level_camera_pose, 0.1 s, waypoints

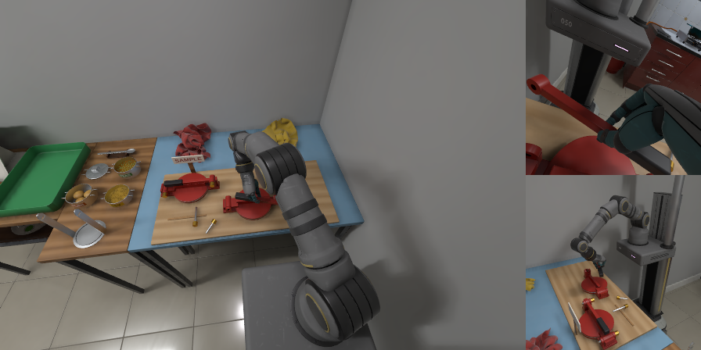R -16 655 405, 34 94 -5, -15 0 -99, 0, tips 14 29 104, 13 49 105, 5 34 54. Base. Camera 776, 0 79 62, 100 0 0
R496664351534594495485500401000t500500500i500500500m500500500 B500500500

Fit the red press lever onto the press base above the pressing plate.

R490666356535594500500500400000t502525488i505476488m500501500
